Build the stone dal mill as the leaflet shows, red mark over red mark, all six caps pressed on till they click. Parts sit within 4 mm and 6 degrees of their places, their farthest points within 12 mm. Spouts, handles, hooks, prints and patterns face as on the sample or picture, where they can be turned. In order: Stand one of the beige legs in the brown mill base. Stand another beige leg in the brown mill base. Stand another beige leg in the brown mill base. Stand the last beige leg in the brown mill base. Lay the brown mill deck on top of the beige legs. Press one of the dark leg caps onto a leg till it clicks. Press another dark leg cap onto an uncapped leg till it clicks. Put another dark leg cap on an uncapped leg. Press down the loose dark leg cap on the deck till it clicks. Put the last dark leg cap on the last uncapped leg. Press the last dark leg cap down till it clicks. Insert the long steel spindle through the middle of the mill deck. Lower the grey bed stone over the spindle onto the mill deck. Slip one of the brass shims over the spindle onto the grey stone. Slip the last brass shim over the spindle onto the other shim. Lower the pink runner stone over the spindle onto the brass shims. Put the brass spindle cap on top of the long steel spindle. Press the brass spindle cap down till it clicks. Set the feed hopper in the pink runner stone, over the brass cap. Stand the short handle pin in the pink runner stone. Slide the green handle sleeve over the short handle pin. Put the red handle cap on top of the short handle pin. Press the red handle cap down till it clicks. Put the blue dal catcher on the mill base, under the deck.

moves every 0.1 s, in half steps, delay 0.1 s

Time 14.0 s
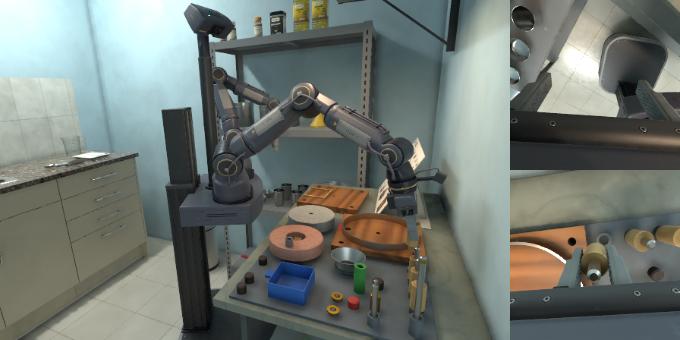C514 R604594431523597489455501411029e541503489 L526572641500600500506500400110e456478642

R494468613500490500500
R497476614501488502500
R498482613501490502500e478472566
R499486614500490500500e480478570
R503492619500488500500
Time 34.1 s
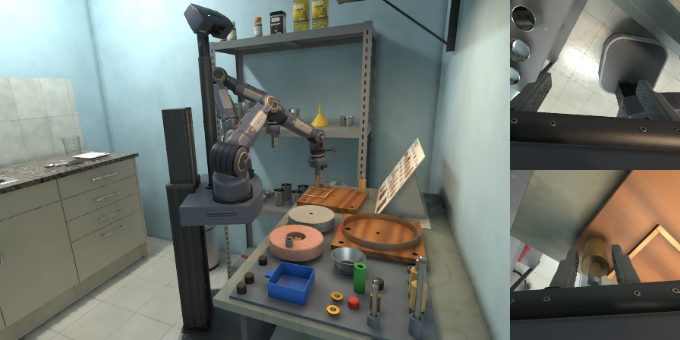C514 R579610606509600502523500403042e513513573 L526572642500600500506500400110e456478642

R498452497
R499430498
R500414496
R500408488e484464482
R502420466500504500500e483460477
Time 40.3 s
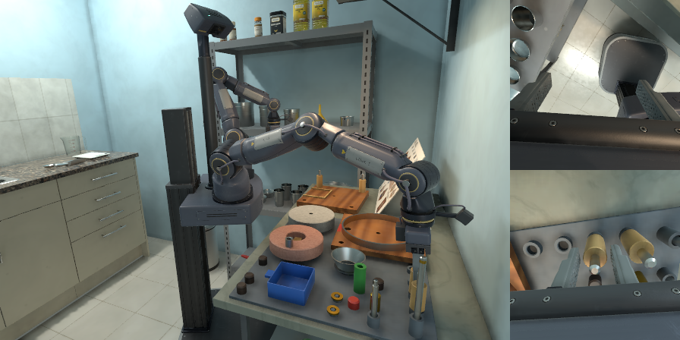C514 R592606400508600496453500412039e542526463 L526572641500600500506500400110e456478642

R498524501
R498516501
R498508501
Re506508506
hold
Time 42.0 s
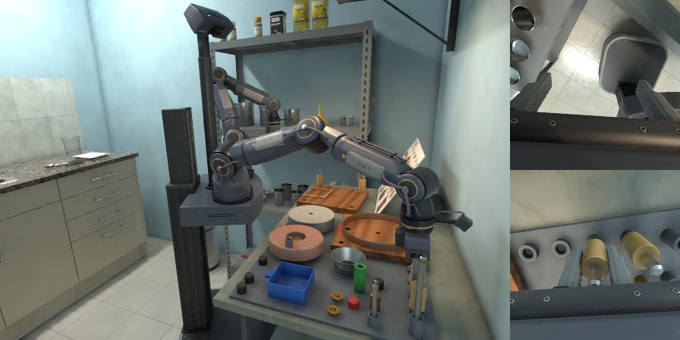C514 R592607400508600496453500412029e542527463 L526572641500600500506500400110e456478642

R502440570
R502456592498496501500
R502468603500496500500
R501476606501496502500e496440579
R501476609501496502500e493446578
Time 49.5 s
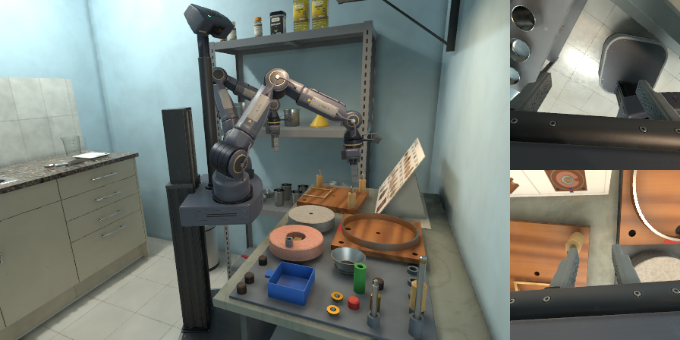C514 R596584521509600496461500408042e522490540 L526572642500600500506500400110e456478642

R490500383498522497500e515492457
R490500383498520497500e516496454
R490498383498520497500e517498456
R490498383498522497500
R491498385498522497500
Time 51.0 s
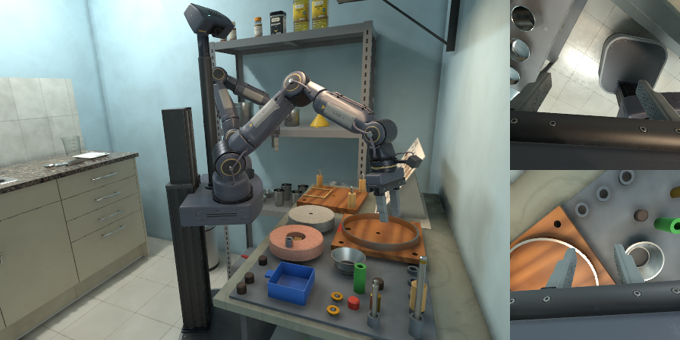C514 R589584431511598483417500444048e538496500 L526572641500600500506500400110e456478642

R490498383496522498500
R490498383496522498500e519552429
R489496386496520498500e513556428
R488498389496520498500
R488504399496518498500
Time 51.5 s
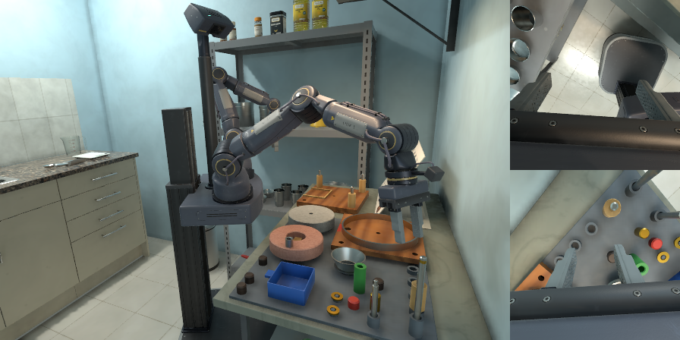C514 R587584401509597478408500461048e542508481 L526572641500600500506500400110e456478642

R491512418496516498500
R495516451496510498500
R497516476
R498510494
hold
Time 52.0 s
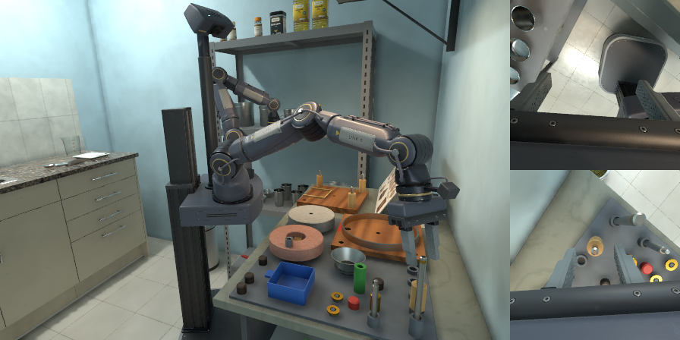C514 R585587386508597476405500470048e541519467 L526572641500600500506500400110e456478642

hold
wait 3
R499496503
hold
hold
R497498502
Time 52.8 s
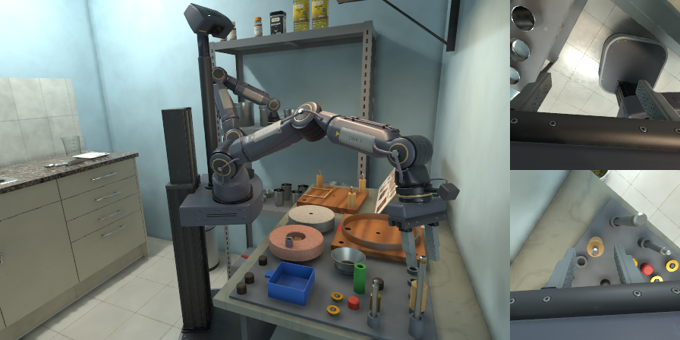C514 R586587386508597475405500470048e542519467 L526572641500600500506500400110e456478642

hold
hold
R498506501500502500500
R498516501
R501530502
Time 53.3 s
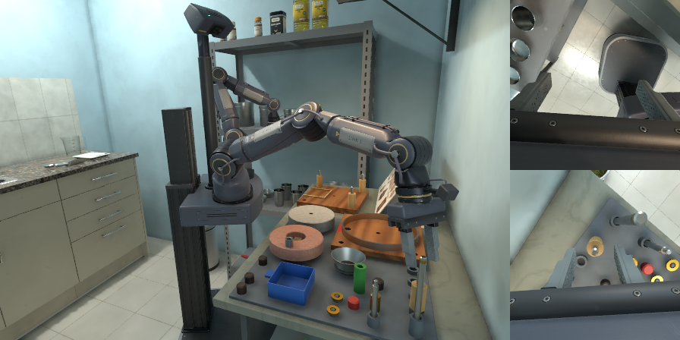C514 R586588386508597475404500470048e542519467 L526572641500600500506500400110e456478642

R501542502
R499548503
R498548501500500500500
R498550501
R498548501
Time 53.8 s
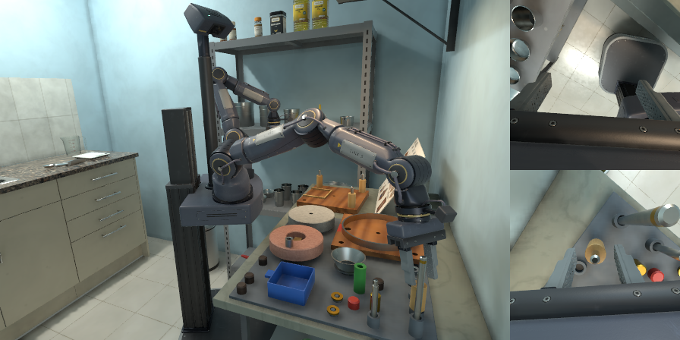C514 R586600386507597475404500471048e543524467 L526572641500600500506500400110e456478642

R498542501
R498534501e510526501
R498524501e508520502
R499516503
hold
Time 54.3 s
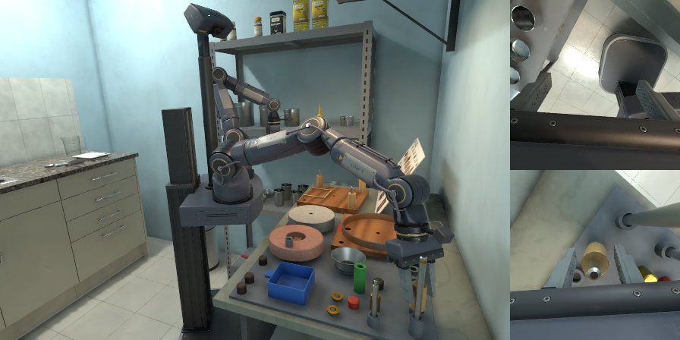C514 R586610386508597475404500471048e545530466 L526572641500600500506500400110e456478642

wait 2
R498498501500500500460
R498498501500500500460
R498498501500500500460
hold
R498498501500500500466
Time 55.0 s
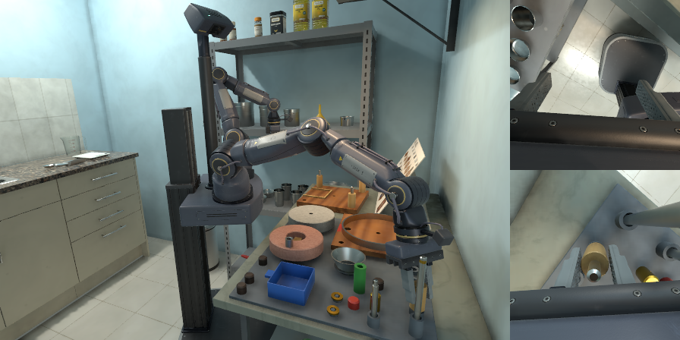C514 R586610386507597476404500471029e545530466 L526572641500600500506500400110e456478642

hold
R498492501
R498482501
R498464504
R496442509500498500500
R492430529500494500500
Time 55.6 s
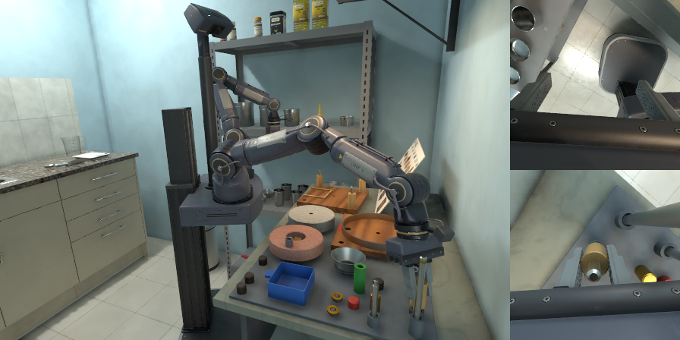C514 R586607386507597476404500471029e545529467 L526572641500600500506500400110e456478642

R487436558500488500500
R484452586500482500500
R481464604500476500500
R478474611500476500500e479420582
R478478614500476500500
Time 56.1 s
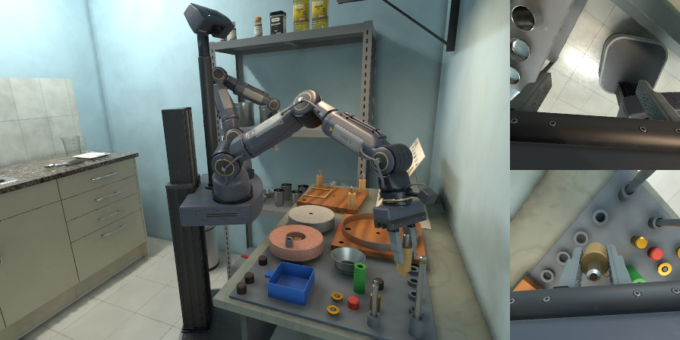C514 R583594402511597476409500459029e542509480 L526572641500600500506500400110e456478642

R477480612501476502500
R477480609501476502500
R477480609501476502500
R478482614500474500500e451446564
R478484611500476500500
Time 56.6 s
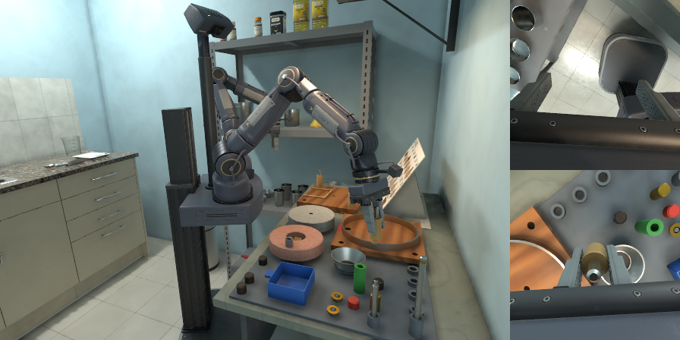C514 R578588431516597479420500440029e532490499 L526572641500600500506500400110e456478642

R478484611500476500500
R477484609501476502500
R478486614501474502500
R478488614501474502500
R478490614500476500500
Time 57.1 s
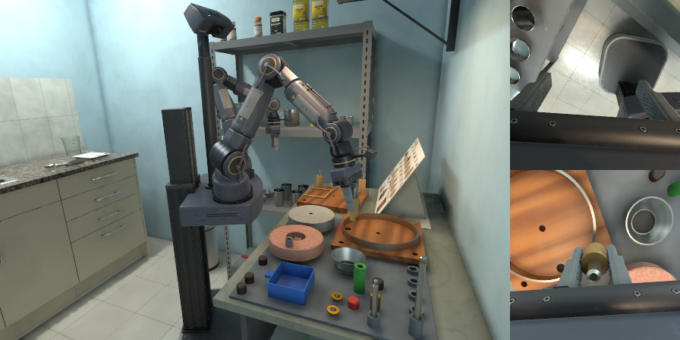C514 R573584460520597483435500424029e517479513 L526572641500600500506500400110e456478642

R477492609500476500500e446482549
R477494609500476500500e449486549
R478498611502474499500e448490545
R478500614503474501500e449494542
R477502612501476502500e452496540
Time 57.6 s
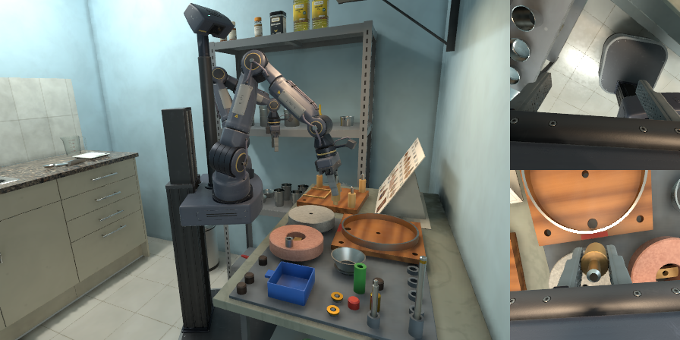C514 R567583489523596488454500411029e503475526 L526572641500600500506500400110e456478642

R477504612500476500500e455498538
R475510613500474500500e460500537
R477512612502474499500e464504537
R478514611503476501500e469508537
R477518612500474500500e474510538
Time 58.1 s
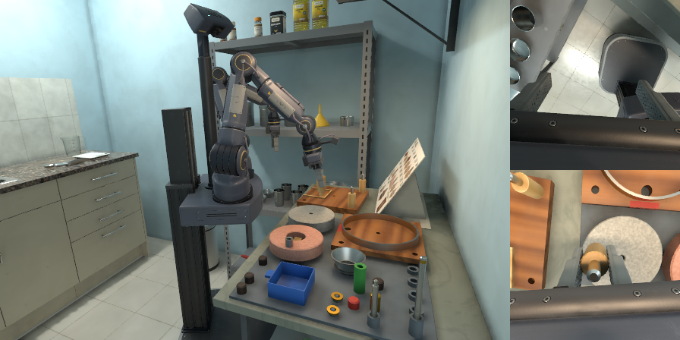C514 R562585518525597493475500403029e492475536 L526572642500600500506500400110e456478642

R477522609500474500500e480512536
R477524609502476499500e484514539
R480528606503478501500e489518538
R479532601503478501500
R483534582500480500500
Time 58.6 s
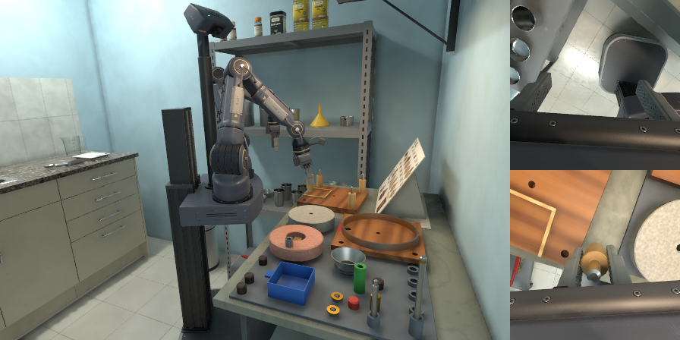C514 R556591547526597499496500400029e486478547 L526572642500600500506500400110e456478642

R488536562500484500500
R491536541502490499500
R496530519
R498518504
R499508498
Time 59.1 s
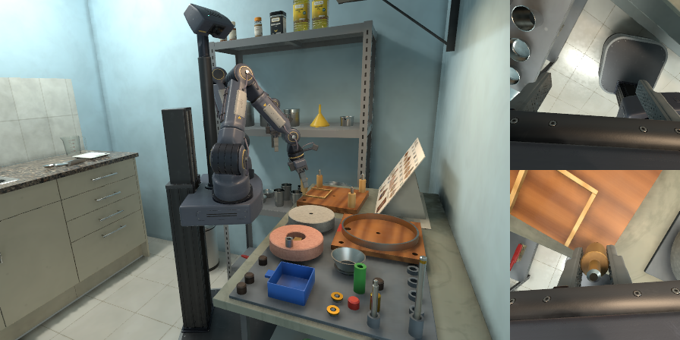C514 R553600562526596502508500400029e489483554 L526572642500600500506500400110e456478642

hold
hold
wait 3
R500498496
hold
R500500496
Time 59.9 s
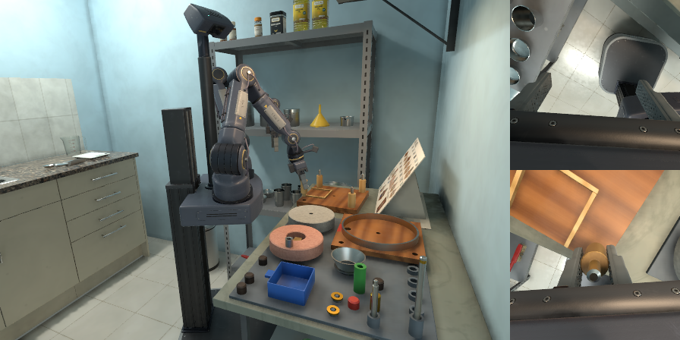C514 R554601562526596502508500400029e490483555 L526572642500600500506500400110e456478642

hold
hold
R499506498501500502500
R499512498
R499514498499500503500
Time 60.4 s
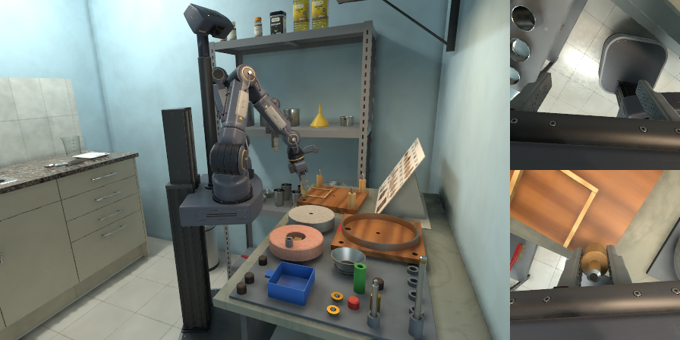C514 R554603562526597502508500400029e491484554 L526572642500600500506500400110e456478642

R498514497
R498514497
R498512497
R499512498
R499514498
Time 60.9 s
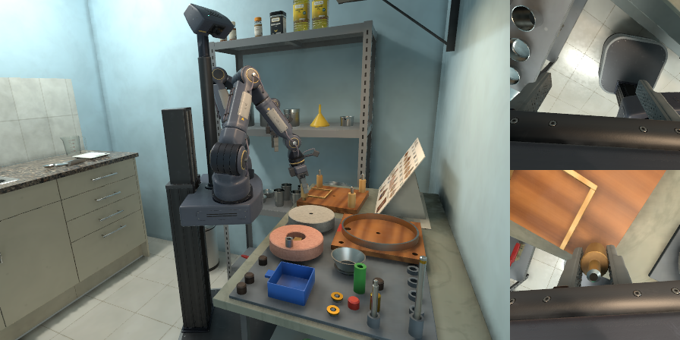C514 R554606562525597502508500400029e494485555 L526572642500600500506500400110e456478642

R499516498
R496520498
R496522498
R498522497
hold
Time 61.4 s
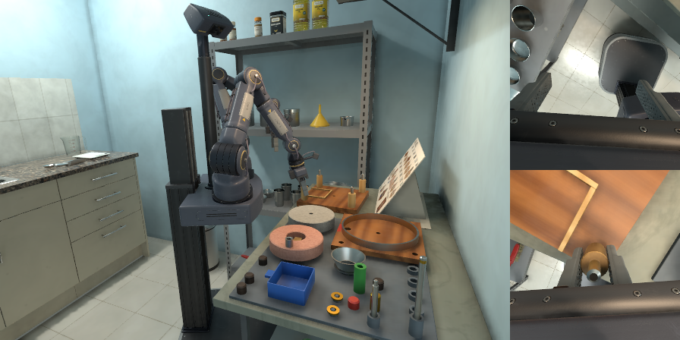C514 R554609562525597502508500400029e496486556 L526572642500600500506500400110e456478642

hold
hold
R496506498 L502494492
R496502498 L505492485
R496500498 L512494471
R496498498500500500513 L520498457500500500460
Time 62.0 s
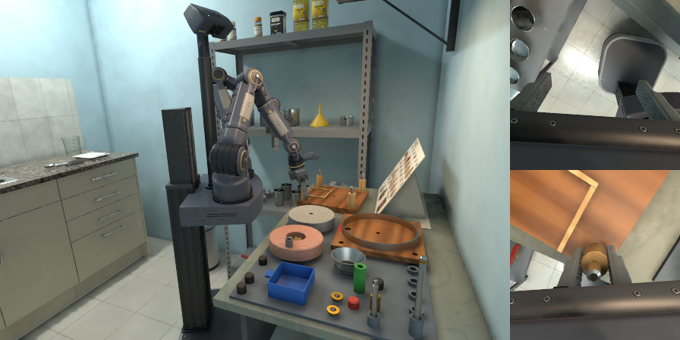C514 R554610562525597502508500400029e497487556 L526572640500600500506500400110e456478642

L528506440501500497460
R496496498 L534510426501498497460
R499488498 L539514416
R499476498 L541514415499500498460
R499456498 L539516413498500497460
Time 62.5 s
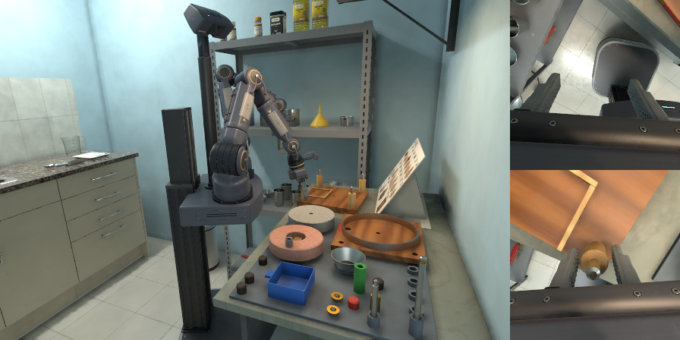C514 R553609562525597502508500400042e496486556 L534573625501600501507501400080e468475641

R499436498 L539516413498500497460
R499418498e439474479 L540514410499498498462
R500412493e441474474 L541514412501498497500
R509422473499500503500e464476466 L541514415
R518436450500500504482e489476457 L539516413
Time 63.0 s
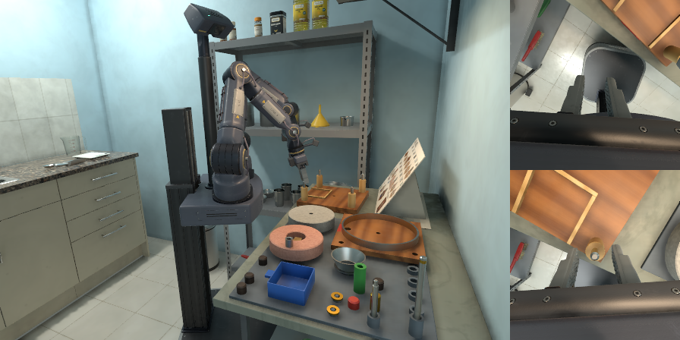C514 R554592561525597502508500400042e484480551 L545578603502600501507500400024e489472633

R530460424500498504500 L541516412498500497500e565502442
R535482406499498506500 L539516413
R539498397499500506500 L539514416
R540502396499500506500 L539514413501498497500
R540504396499500506500 L541514415
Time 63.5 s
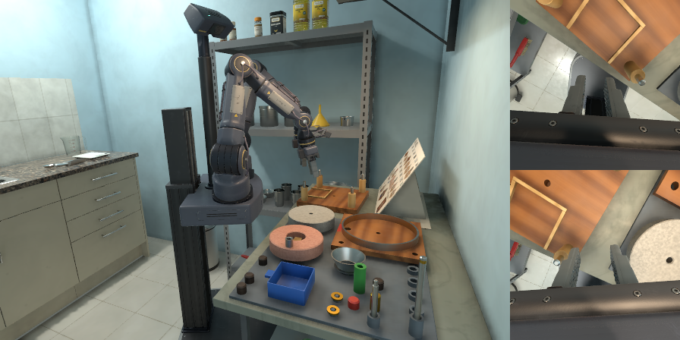C514 R561583543521598502509500400031e490475539 L556582581504600500508500400024e506474618

R540506396499500506500 L539516413
R541510398499500506500 L539516416499500498500
R541512400499498506500e562512460 L539516416498500497500
R538514400499498506500e563518462 L539514416
R538514400499500506500 L539514416501498497500
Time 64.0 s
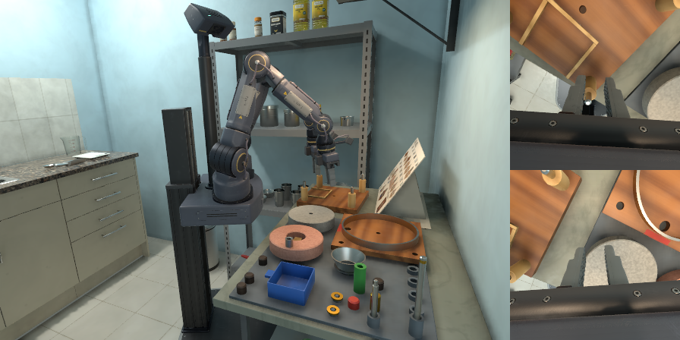C514 R572586516515599502509501400024e506476525 L567586559506600501509500400024e519479601

R540516399499500506500 L540514418501498497500
R541516400499500506500 L542516416
R539516401499500506500 L540516418498500497500
R537516403499498506500 L538516419
R539518401499498506500e561544459 L538514419
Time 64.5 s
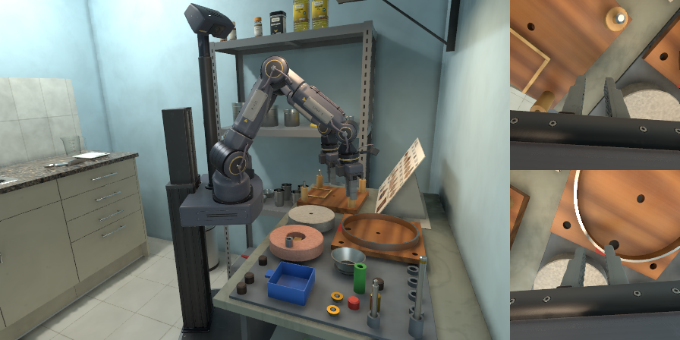C514 R583590490509600502510501400024e522482514 L578591537507600501510500400024e528489584

R541518400498500504500e561548459 L540514418501498497500
R541518400498500504500e560554452 L542516416
R537516403499500506500e555556448 L538516419
R537514403499500506500e553564445 L538516421498500497500
R539514404499500506500 L537516424
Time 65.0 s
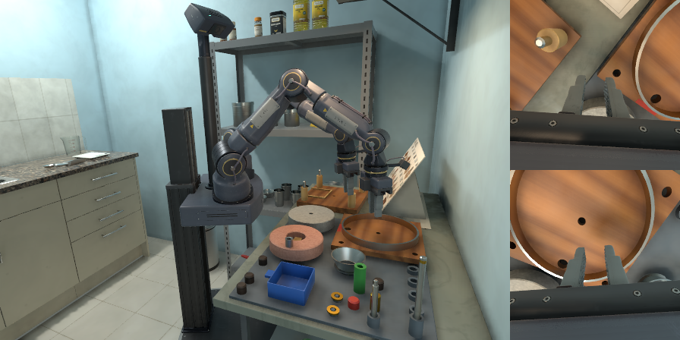C514 R594595464504600501511500401024e536494501 L588595516508600502511501401024e534505568

R534518416498498504500 L530520438
R526522433 L521522455501498497500
R514520463498500501500 L513520475
R505518485 L505514490499500498500
R501510497 L500506500
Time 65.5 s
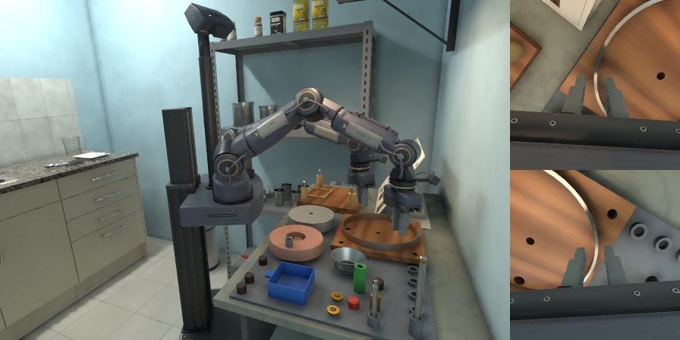C514 R602601444500600500512500401024e545509489 L595601501510599502511501401024e537524556

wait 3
R499496503
hold
L498498504
hold
L498498504
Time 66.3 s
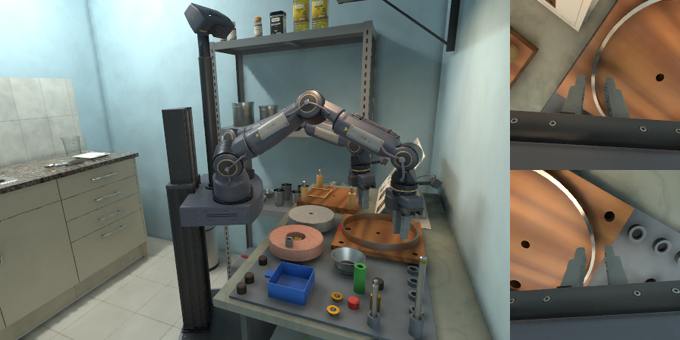C514 R602602443500600500511500401024e546510489 L596602501510599501511500401024e537525556

hold
hold
R498508504 L498508504
R498520504 L498520504
R497530507 L498530504
R496532505 L498532504
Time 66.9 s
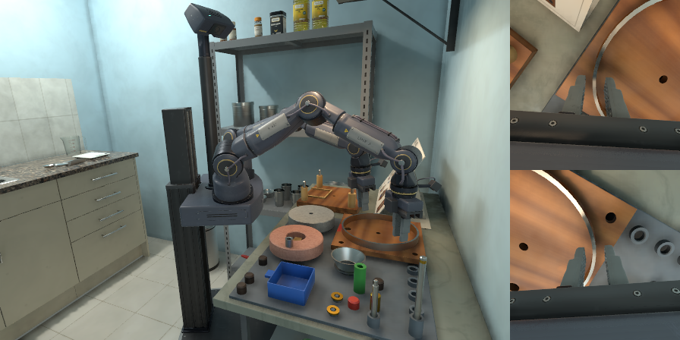C514 R602605444500600500511500401024e546511489 L596605501510599501511500401024e538525556

R498530504 L498532504
R497526502 L498528504
R498524501 L497524502
R498518501 L498518501
R499510503 L497512502
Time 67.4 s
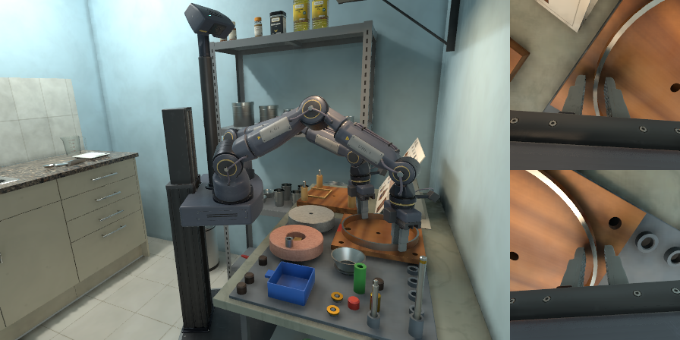C514 R602613444500600500511500401024e548515488 L596612501510599501511500401024e539529556

hold
hold
R497496502500500500476 L498496501500500500476
hold
R498498501
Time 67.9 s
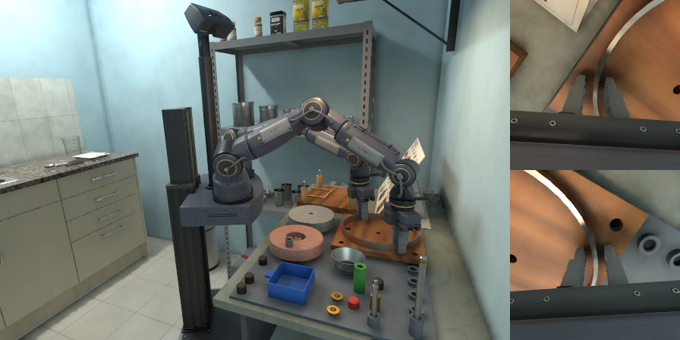C514 R602614444500600500511500401022e549516488 L596613501510599501511500401024e539530555

hold
hold
hold
hold
hold
